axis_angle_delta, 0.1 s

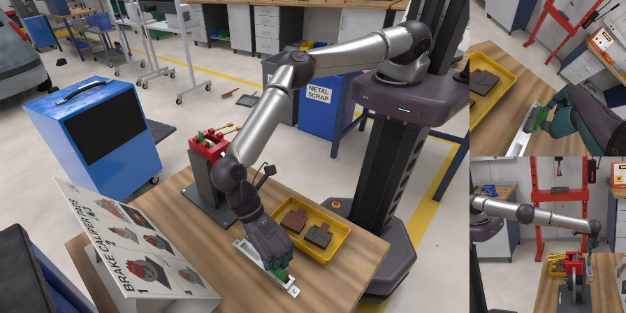R 679 118 888, 1 0 -100, -15 99 0, 6, tips 15 31 124, 16 61 126, 7 44 71, -10 40 63, -21 39 57. Base. Camera 905 360 1450, -42 -68 -61, -81 58 -10

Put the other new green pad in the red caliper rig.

position: -0.2 -0.4 4.2; rotation: -0.01 0.01 -1.00 8.0; gripper: 0.0; thumb: 0.2 1.7 -0.6; index: 0.3 -1.8 -0.7; middle: 0.0 0.0 -0.2; ring: 0.0 0.0 -0.2; little: 0.0 0.0 -0.2
base: 0.0 0.0 0.0
